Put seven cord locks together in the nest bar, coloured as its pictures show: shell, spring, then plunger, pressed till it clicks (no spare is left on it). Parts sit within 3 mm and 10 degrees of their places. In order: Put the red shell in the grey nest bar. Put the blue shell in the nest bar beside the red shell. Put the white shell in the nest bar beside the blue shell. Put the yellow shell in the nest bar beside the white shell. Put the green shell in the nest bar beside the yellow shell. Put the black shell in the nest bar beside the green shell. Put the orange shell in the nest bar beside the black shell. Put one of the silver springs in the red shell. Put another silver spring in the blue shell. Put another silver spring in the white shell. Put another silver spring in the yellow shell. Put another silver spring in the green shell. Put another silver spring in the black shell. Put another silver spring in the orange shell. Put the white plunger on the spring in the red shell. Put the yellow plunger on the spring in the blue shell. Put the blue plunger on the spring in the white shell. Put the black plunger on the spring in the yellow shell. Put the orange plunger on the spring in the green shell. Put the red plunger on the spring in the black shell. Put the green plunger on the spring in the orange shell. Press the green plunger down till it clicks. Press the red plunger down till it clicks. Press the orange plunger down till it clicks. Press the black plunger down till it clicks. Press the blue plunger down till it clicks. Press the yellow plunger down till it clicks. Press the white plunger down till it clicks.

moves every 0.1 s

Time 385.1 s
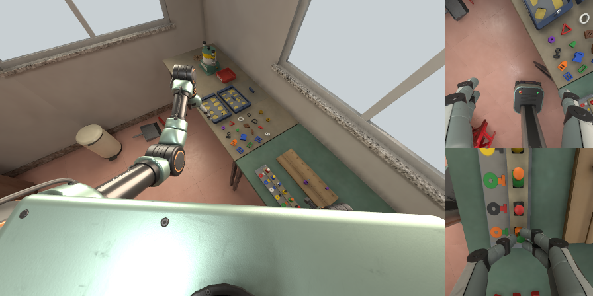C562 R605702259504600503583495555005t500488646i512509647m488512648e610598193 L468650372500600500600500494126t500575645i512426647m488426647e457608295

hold
Rt500502499m500498499
Rt500501500i500499500m500499500
Rt500498500i500502500m500502500
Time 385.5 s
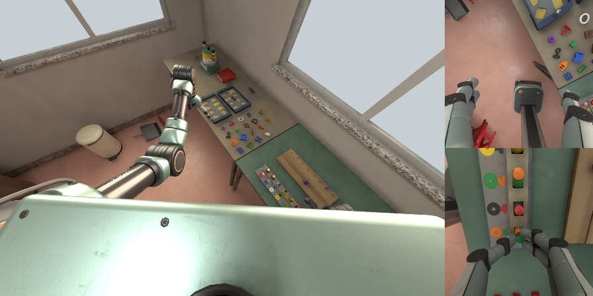C562 R605702259504600503583495555005t500488646i512509647m488512648e610598193 L468650372500600500600500494126t500575645i512426647m488426647e457608295

Rt500497500i500503500m500503500
Rt500496500i500505500m500504500
Rt500493500i500508500m500507500
Rt500495499i500506500m500505499
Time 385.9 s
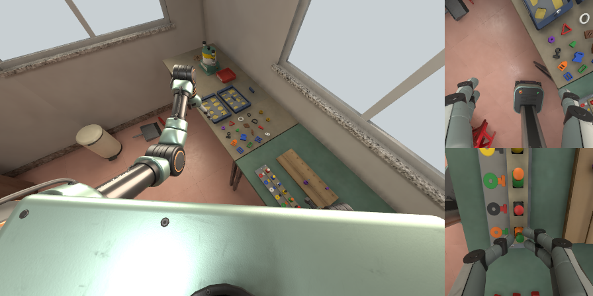C562 R605702259504600503583495555016t500483646i512515647m488517648e610598193 L468650372500600500600500494126t500575645i512426647m488426647e457608295

Rm500503499
Rm500500499
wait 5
R499496499
R499491499
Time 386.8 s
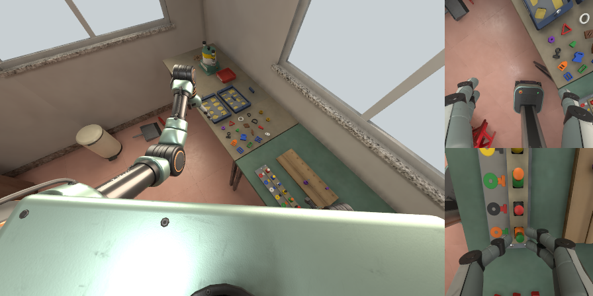C562 R605702259504600503583495555020t500481645i512518647m488518647e610598193 L468650372500600500600500494126t500575645i512426647m488426647e457608295

R499487499
R499487499
R499490499
R499493499
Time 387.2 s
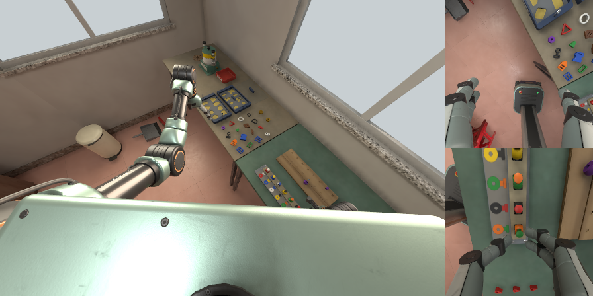C562 R605697259504600503583495555020t500481645i512518647m488518647e615593194 L468650372500600500600500494126t500575645i512426647m488426647e457608295

R499496499
hold
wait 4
Rt500497501i500503501m500503501
Rt500484505i500516504m500516504
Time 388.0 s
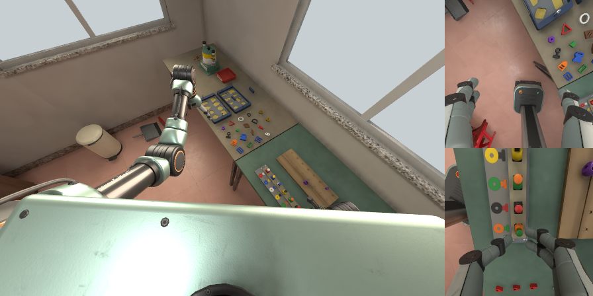C562 R605697259504600503583495555020t500481645i512518647m488518647e616592194 L468650372500600500600500494126t500575645i512426647m488426647e457608295

Rt500468505i500536504m500536504
Rt500454501i500548500m500548500
Rt500458496i500542496m500541496
Rm500526495
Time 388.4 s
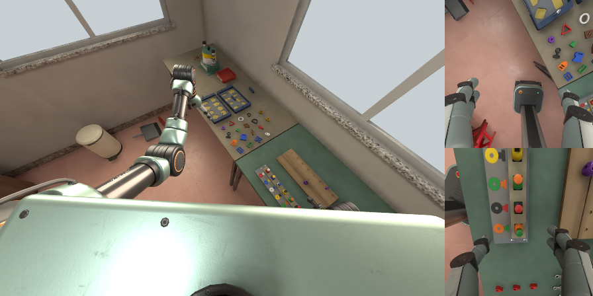C562 R605697259504600503583495555108t500437650i512562650m488563650e616592194 L468650372500600500600500494126t500575645i512426647m488426647e457608295

Rm500511497
Rt500496498
hold
Rt500508500i500492500m500492500
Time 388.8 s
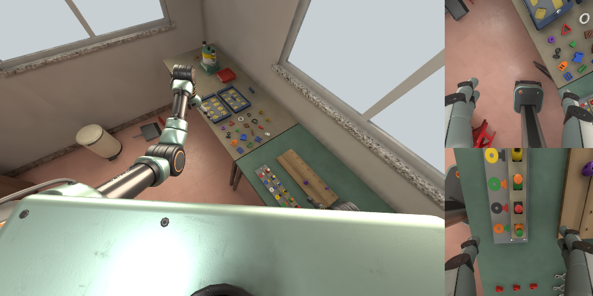C562 R605697259504600503583495555126t500426646i512573647m488573647e616592194 L468650372500600500600500494126t500575645i512426647m488426647e457608295

R500499499t500512500i500488500m500489500
R501499500501500499500t500511500i500489500m500489500
R501499501t500509499i500490499m500490499
R501499501501501498500t500506499i500489499m500490499
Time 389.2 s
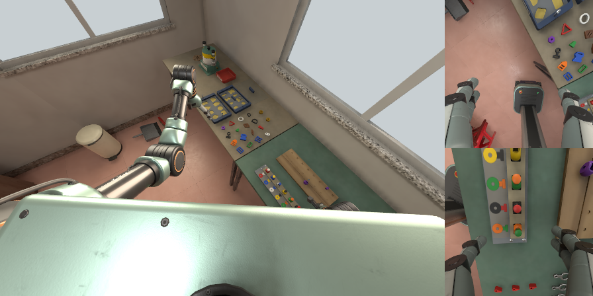C562 R605697260505600504583494555105t500438646i512560647m488561647e616592194 L468650372500600500600500494126t500575645i512426647m488426647e457608295

R503499501501501498500t500505500i500489500m500490500
R504499502502501497500t500506500i500488500m500489500
R504500502502501497500t500507500i500487496m500488498
R503500502502501497500t500508500i500488493m500489495
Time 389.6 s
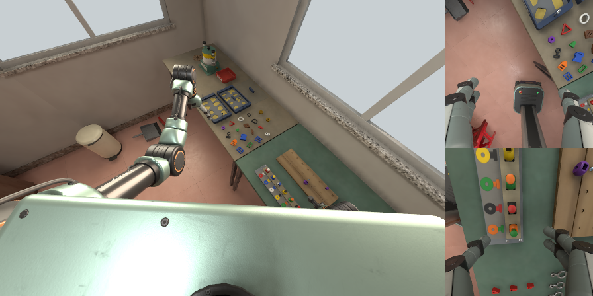C562 R607697261508599506584490554084t500445646i512546646m488547646e615593194 L468650372500600500600500494126t500575645i512426647m488426647e457608295

R504500502502501497500t500508500i500487486m500488489
R504500502502501497500t500508498i500489487m500488486
R503500501502501497500t500509495i500490491m500489489
R502501501t500509491i500490496m500490493
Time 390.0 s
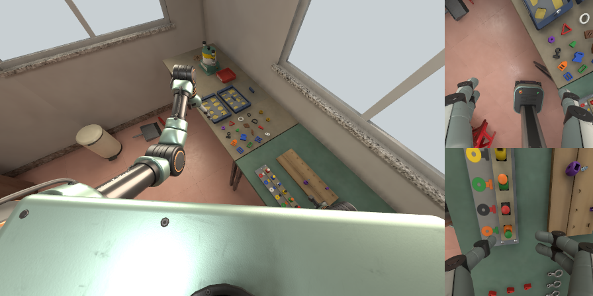C562 R609697262512599508584485552058t500455644i512530632m488531633e614594193 L468650372500600500600500494126t500575645i512426647m488426647e457608295

R501501500501501498500t500510488i500490499m500490498
R501501500t500511488i500488500m500488499
R500500500501500499500t500510492i500489500m500488500
R500501500t500508496i500495500m500495500
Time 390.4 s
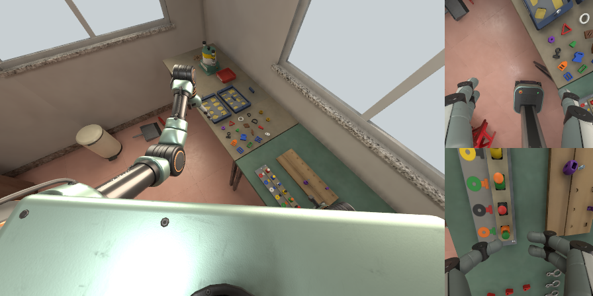C562 R610698262514599509584483551036t500467632i512520631m488521631e613595193 L468650372500600500600500494126t500575645i512426647m488426647e457608295

Rt500506499i500496500m500495500
R499500500t500505500
R499500500500500499500t500507500
Rt500506500
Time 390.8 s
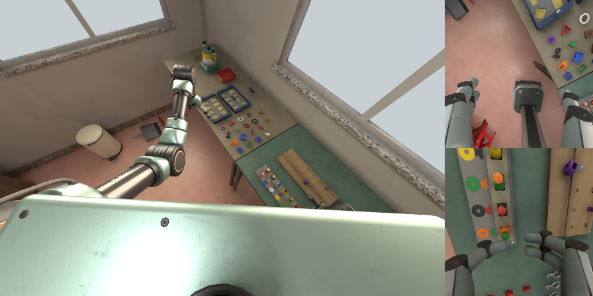C562 R610699263515598509584483551021t500476629i512515631m488515631e612596193 L468650372500600500600500494126t500575645i512426647m488426647e457608295

Rt500506500
Rt500505500
Rt500505500
Rt500504498i500496498m500496498
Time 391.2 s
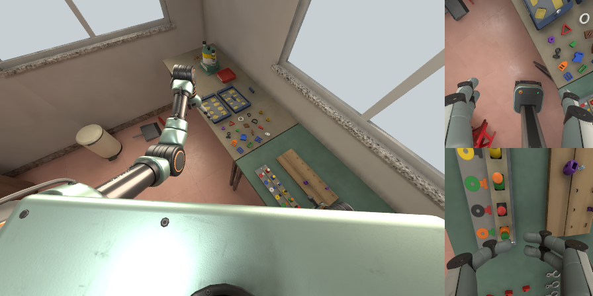C562 R610699263515598509584482551014t500482630i512514631m488514631e611596193 L468650372500600500600500494126t500575645i512426647m488426647e457608295

Rt500502500i500500499m500499500
Rt500504498i500496498m500496498
Rt500500501i500502501m500502501
hold
R500502499t500499501i500502501m500502501
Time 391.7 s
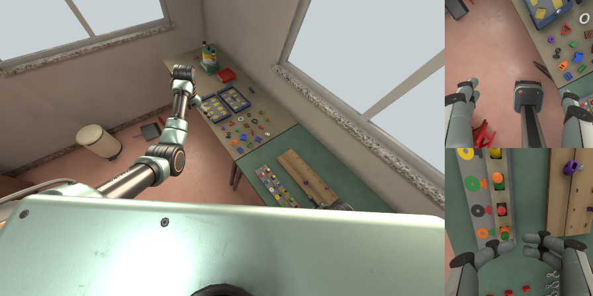C562 R610699263515598509584482552010t500485629i512513630m488513630e612596193 L468650372500600500600500494126t500575645i512426647m488426647e457608295

R500506499
R499509499
R498508499
R498506499
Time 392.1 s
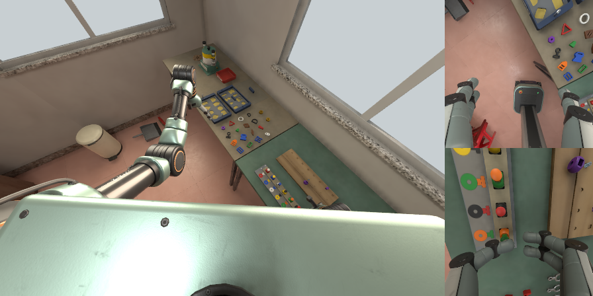C562 R610702263515598509584482552011t500485629i512514630m488514630e608599192 L468650372500600500600500494126t500575645i512426647m488426647e457608295

R499505499
R499505499
R500505498
R500505498
